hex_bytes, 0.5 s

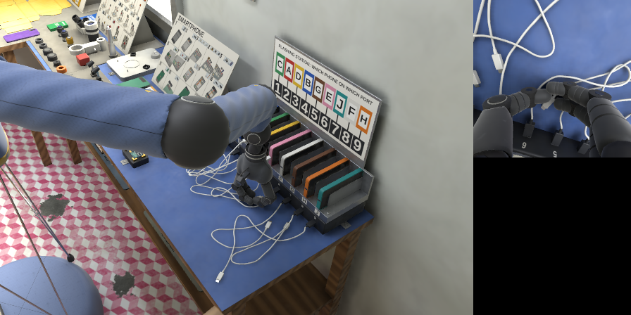R 63 995 936, 0 100 -2, -79 1 61, 0, tips 0 -12 159, 15 -1 158, -15 14 161. Base. Camera 1001, 1 66 75, 100 -1 0

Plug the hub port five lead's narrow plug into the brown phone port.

800800800800800800E3180074C8378008F482C80089D82A800800800
